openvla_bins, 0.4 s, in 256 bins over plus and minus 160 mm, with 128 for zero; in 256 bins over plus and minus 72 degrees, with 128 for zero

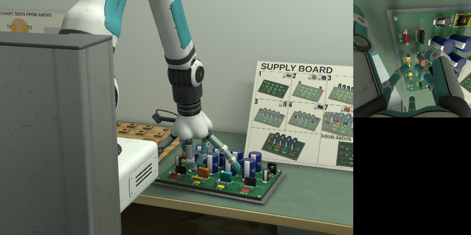R 47 119 1449, 10 90 43, 99 -15 8, 151, tips 0 -120 127, 29 -10 146, 8 11 146, -69 95 129, -15 -5 146. Base. Camera 607, -1 -96 -30

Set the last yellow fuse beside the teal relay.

87 104 181 123 124 129 244 128 128 128 128 128 128 128 128 128 128 128 128 128 128 128 128 128 128
